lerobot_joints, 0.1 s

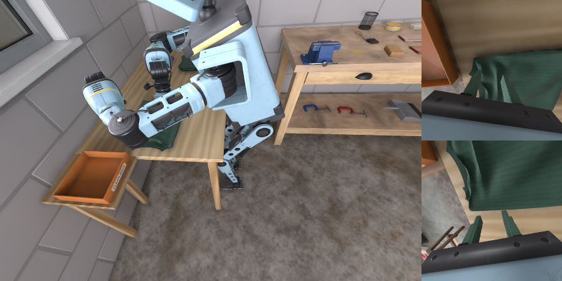R joints 107 -5 -88 103 -104 80 112, 325 163 918, 2 26 -96, -6 -96 -26, 43. L joints 104 36 -77 91 -99 96 31, 547 194 918, 0 0 -100, -39 -92 0, 43. Torso joints 416. Base. Camera 42 783 1481, 9 -63 -77, -100 -5 -8
{"right_j1.pos": 106.9, "right_j2.pos": -5.1, "right_j3.pos": -88.3, "right_j4.pos": 103.2, "right_j5.pos": -103.9, "right_j6.pos": 80.3, "right_j7.pos": 112.0, "right_grip.pos": 39, "left_j1.pos": 103.9, "left_j2.pos": 36.0, "left_j3.pos": -76.9, "left_j4.pos": 91.5, "left_j5.pos": -99.4, "left_j6.pos": 96.3, "left_j7.pos": 31.0, "left_grip.pos": 39, "t1.pos": 416.3, "forward.pos": 0.0, "left.pos": 0.0, "turn_left.pos": 0.0}

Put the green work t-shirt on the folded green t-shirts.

{"right_j1.pos": 107.5, "right_j2.pos": -4.4, "right_j3.pos": -88.3, "right_j4.pos": 104.2, "right_j5.pos": -102.6, "right_j6.pos": 82.0, "right_j7.pos": 112.3, "right_grip.pos": 39, "left_j1.pos": 104.4, "left_j2.pos": 34.4, "left_j3.pos": -77.3, "left_j4.pos": 91.1, "left_j5.pos": -99.2, "left_j6.pos": 96.4, "left_j7.pos": 23.7, "left_grip.pos": 40, "t1.pos": 416.2, "forward.pos": 0.0, "left.pos": 0.1, "turn_left.pos": 0.0}
